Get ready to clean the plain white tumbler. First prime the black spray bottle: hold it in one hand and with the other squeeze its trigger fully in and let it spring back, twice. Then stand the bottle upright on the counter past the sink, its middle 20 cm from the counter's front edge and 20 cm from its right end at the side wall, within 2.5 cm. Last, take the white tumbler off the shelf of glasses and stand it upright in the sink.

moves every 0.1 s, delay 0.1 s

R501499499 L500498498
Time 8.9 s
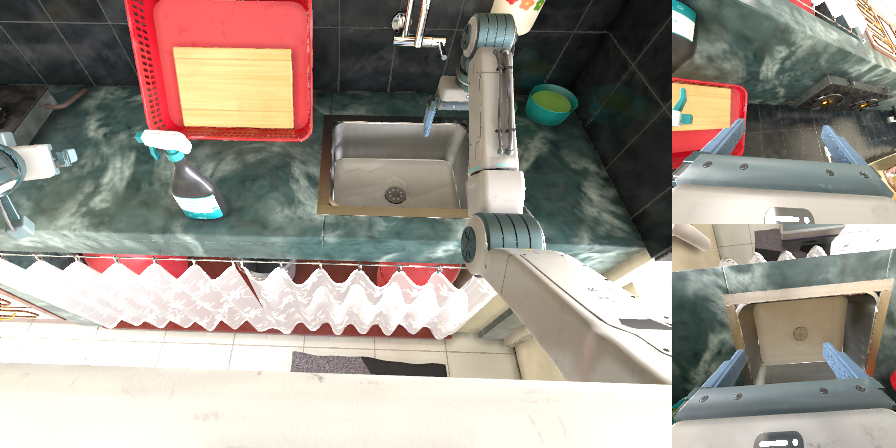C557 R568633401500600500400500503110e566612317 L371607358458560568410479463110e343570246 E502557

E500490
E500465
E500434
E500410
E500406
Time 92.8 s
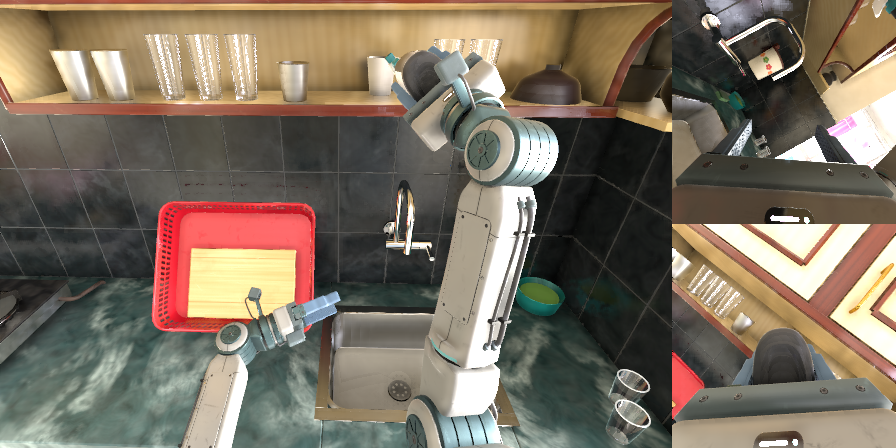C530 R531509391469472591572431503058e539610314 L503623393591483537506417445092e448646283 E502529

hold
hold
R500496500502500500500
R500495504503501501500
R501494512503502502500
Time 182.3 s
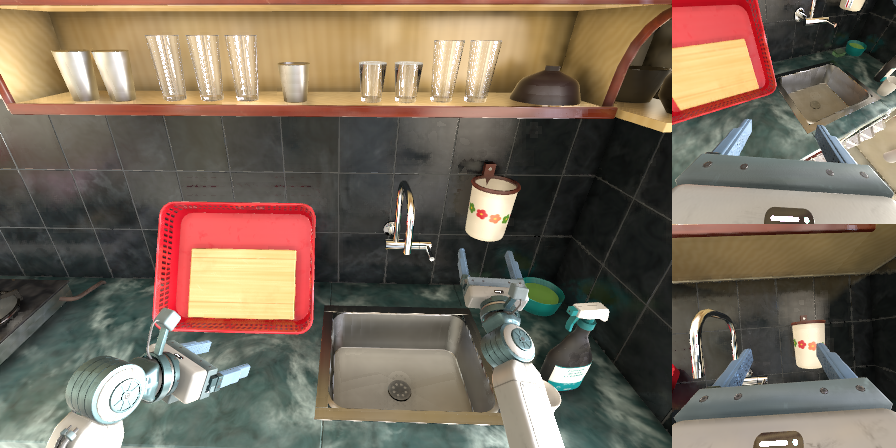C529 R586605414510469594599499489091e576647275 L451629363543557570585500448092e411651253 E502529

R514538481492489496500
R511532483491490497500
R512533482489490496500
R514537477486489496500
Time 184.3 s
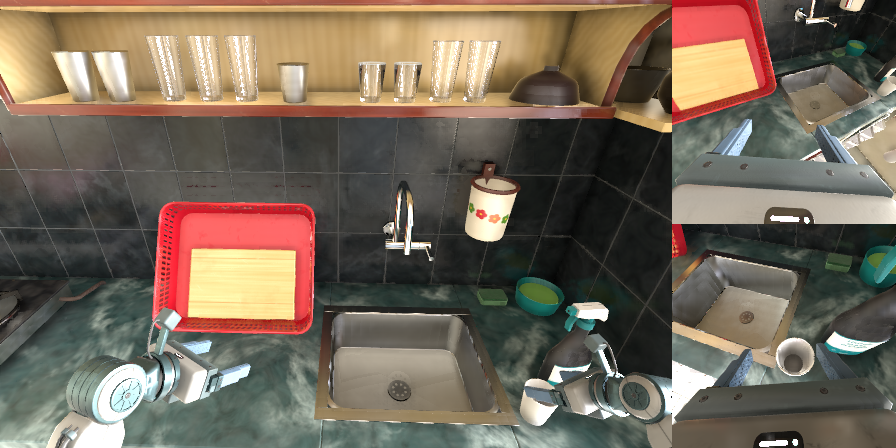C529 R616664373477574563593498536091e624636248 L451629363543557570585500448092e410651254 E502529

R517514487485501496500
R509507492
R503502496
hold
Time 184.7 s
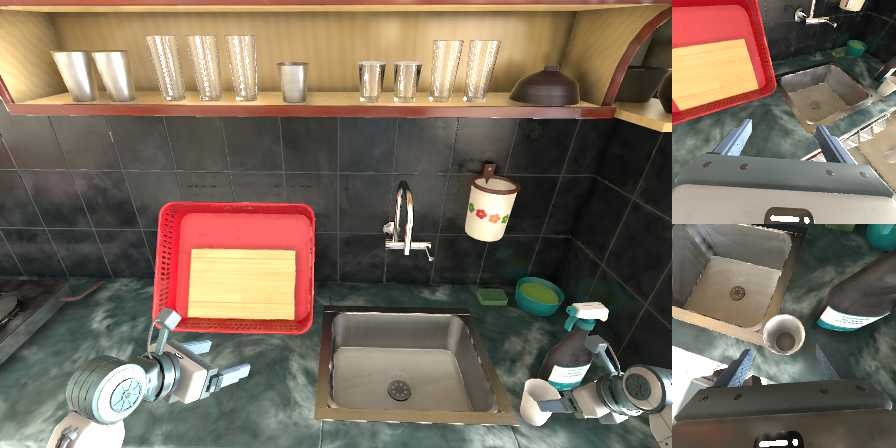C529 R622669369481584550594500535091e624634251 L451629363543557570585500448092e410651254 E502529

hold
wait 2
R499498500
R497498501
R496498501
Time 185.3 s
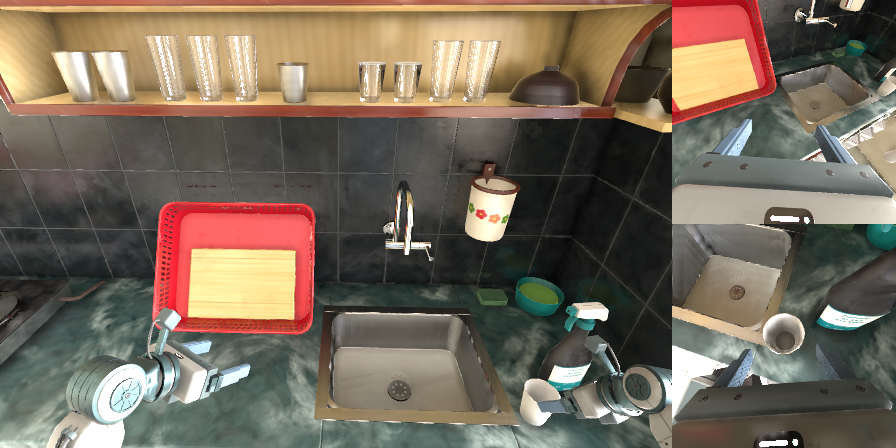C529 R622669369482585550594500535091e624634252 L451629363543557570585500448092e410651254 E502529

hold
hold
hold
hold
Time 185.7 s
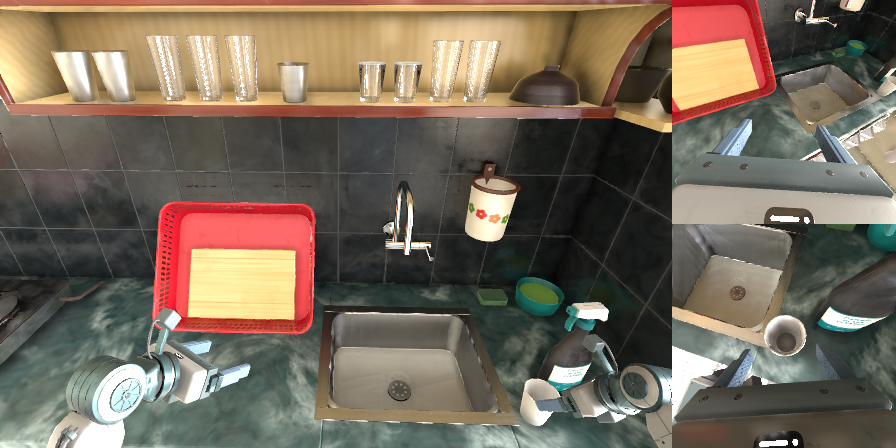C529 R621669369482585550594500535091e624635252 L451629363543557570585500448092e410651254 E502529

R499501501
R498504503
R497509508
R496513511
R495517514
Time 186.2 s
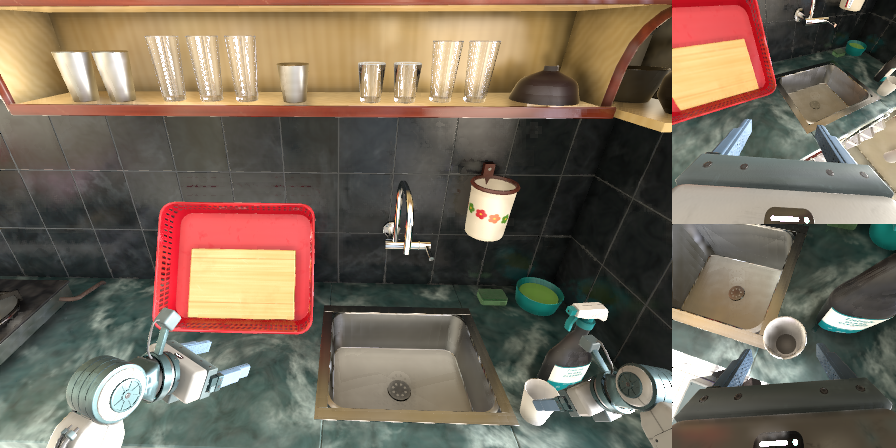C529 R621671371481585550594500535091e622636254 L451629363543557570585500448092e410651254 E502529

R494520515
R494521514
R494520512
R496516510
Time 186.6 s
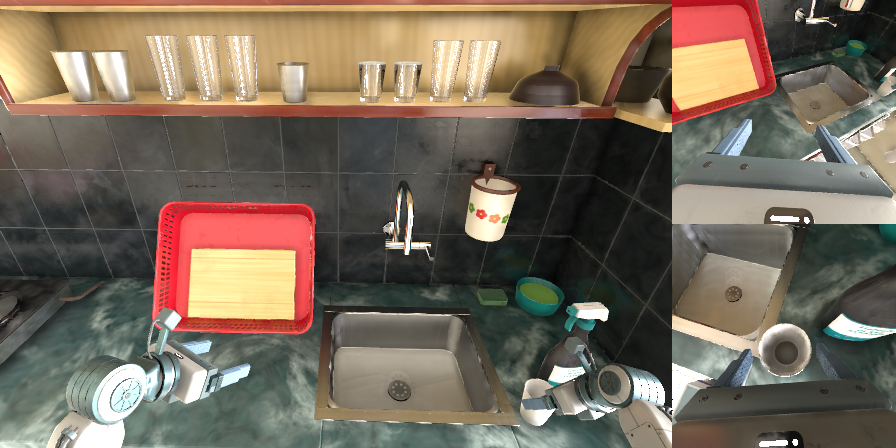C529 R619679376481585550594500535091e616638259 L451629363543557570585500448092e410651254 E502529

R496513507
R498508505
R498505503
hold
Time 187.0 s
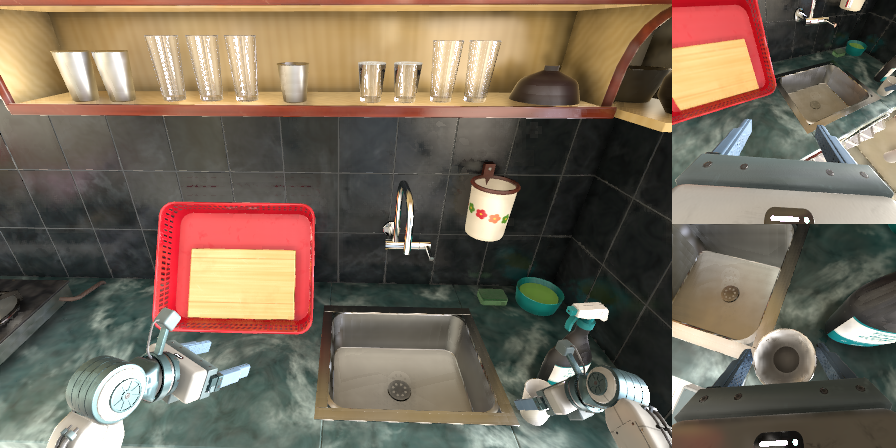C529 R618684379482585550594500535091e612640262 L451629363543557570585500448092e410651254 E502529

hold
hold
R500499499500500500497
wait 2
R499498499
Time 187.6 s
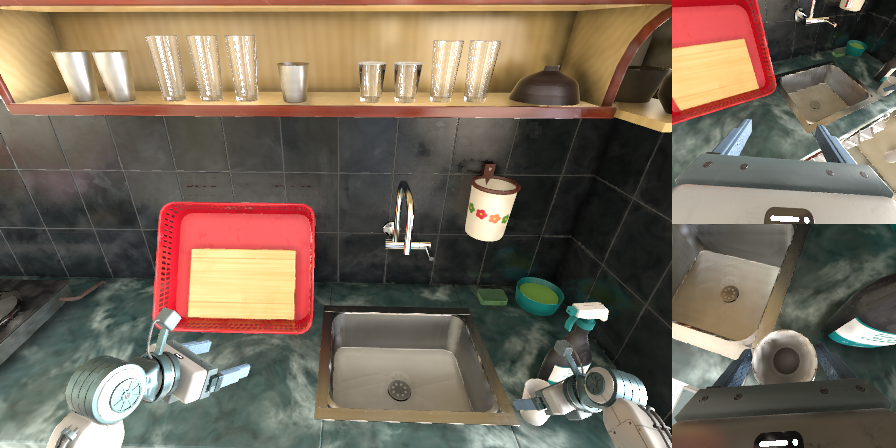C529 R618684380482585550594500535091e612640263 L451629363543557570585500448092e410651254 E502529

R499498499500500500497
hold
R500498499500500500497
hold
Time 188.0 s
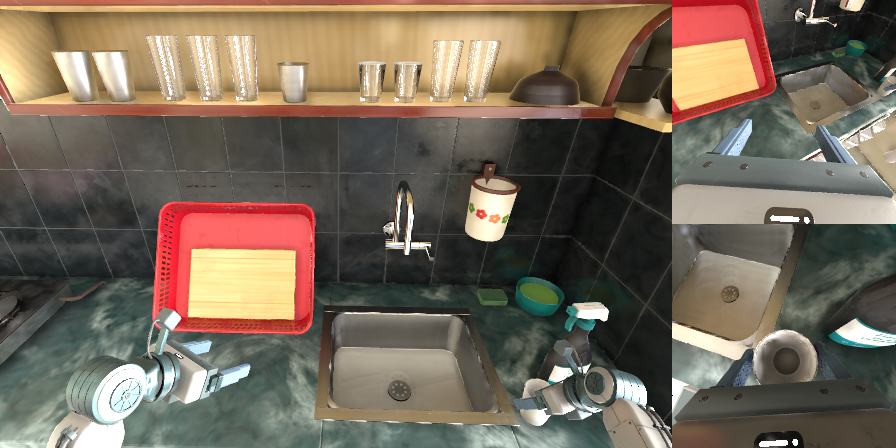C529 R618684380482585550594500535082e612640263 L451629363543557570585500448092e410651254 E502529

R500498499500500500497
hold
R499499499500500500497
hold
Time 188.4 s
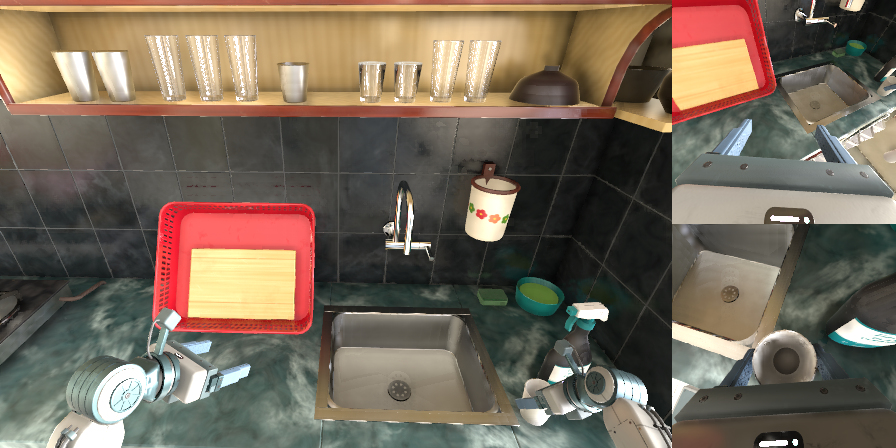C529 R618684380481585550594500535076e612640263 L451629363543557570585500448092e410651254 E502529

R499499499500500500497
hold
R500498499500500500497
hold
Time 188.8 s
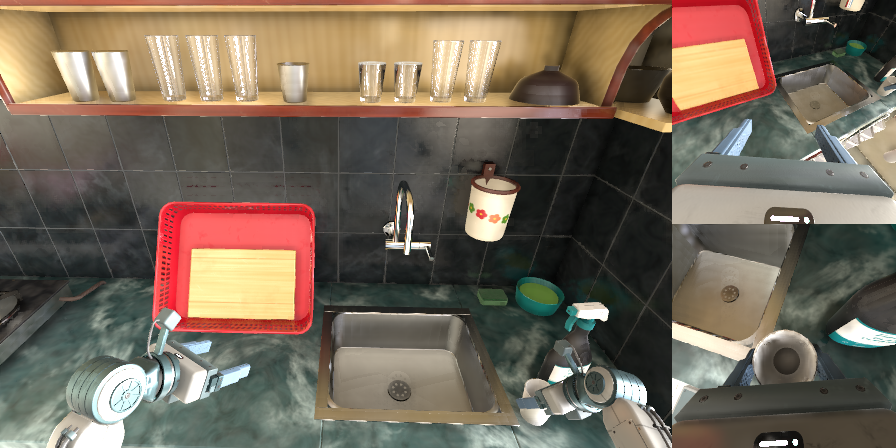C529 R618684380481585550594500535073e611640263 L451629363543557570585500448092e410651254 E502529

R500498499500500500497
hold
R499498499500500500497
R499496499
R499493499500500500497
R500487499
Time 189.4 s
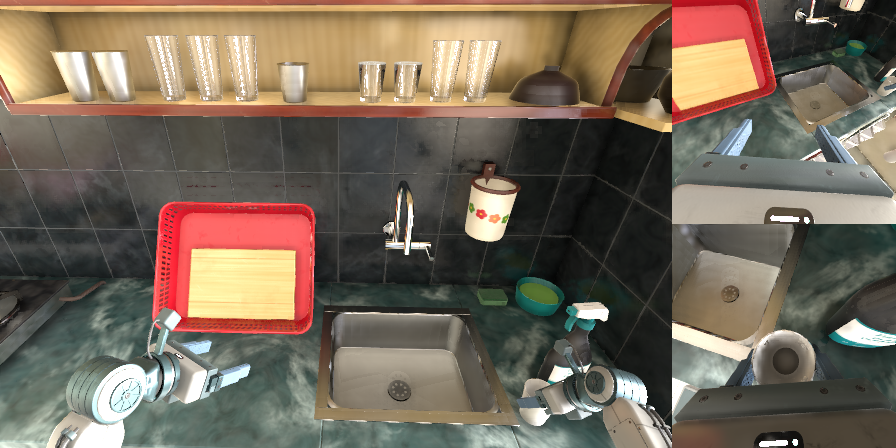C529 R618684380481585550594500535070e612640263 L451629363543557570585500448092e410651254 E502529

R500482498
R500480498
R499482498
R499488499
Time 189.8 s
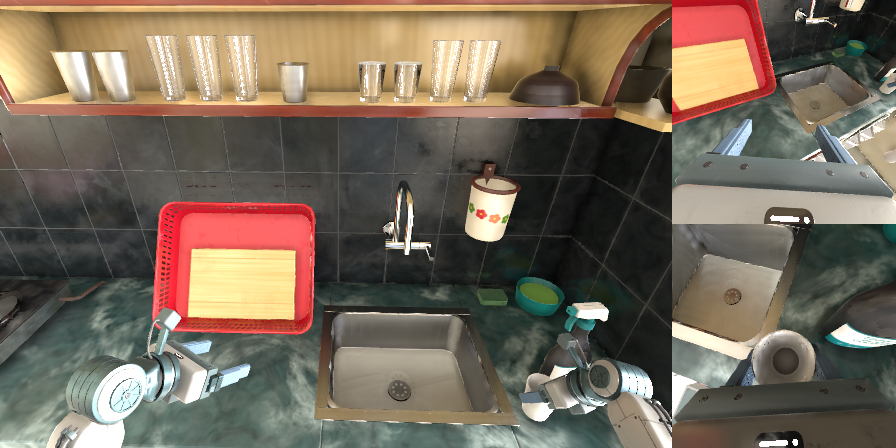C529 R618679379481585550594500535070e613639263 L451629363543557570585500448092e410651254 E502529

hold
hold
R500498499
hold
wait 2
